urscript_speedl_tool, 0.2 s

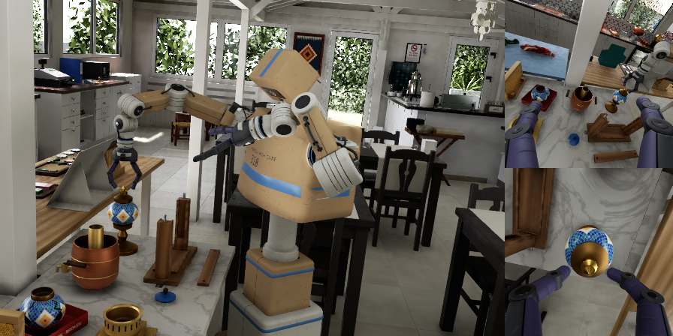R -440 530 1841, -1 100 0, -100 -1 -10, 50, tips 0 -34 146, 0 33 146. L -107 261 1375, -86 40 32, 17 -35 92, 126, tips 0 75 146, 0 -74 147. Base. Camera 792, 2 22 97, 100 -8 0

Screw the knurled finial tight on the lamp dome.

speedl(in_tool([0.032, -0.044, -0.142, -0.20, -0.02, -0.29]), a=5) # right
rq_move(153) # right
set_thumb([0.000, 0.000, 0.000]) # right
set_index([0.000, 0.000, 0.000]) # right
speedl(in_tool([0.000, -0.002, -0.001, 0.00, 0.00, 0.00]), a=5) # left
rq_move(0) # left
set_thumb([0.000, 0.000, 0.000]) # left
set_index([0.000, 0.000, 0.000]) # left
set_base([0.000, 0.000, 0.00])
